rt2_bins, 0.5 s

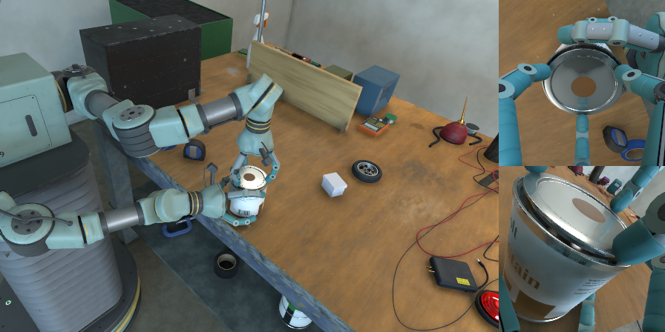R 563 403 65, 40 90 -17, 92 -40 0, 128, tips 0 -101 137, 43 37 148, -44 38 147. L 542 415 134, 0 0 -100, 0 -100 0, 84, tips 0 50 146, 44 -23 147, -44 -25 147. Camera 947 -125 722, -47 61 -64, 73 67 11

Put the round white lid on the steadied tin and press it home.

0 128 129 127 128 128 128 15 128 121 122 124 117 128 133 116 128 128 128 128 128 128 128 131 128 128 128 128 128 128 128 128 128
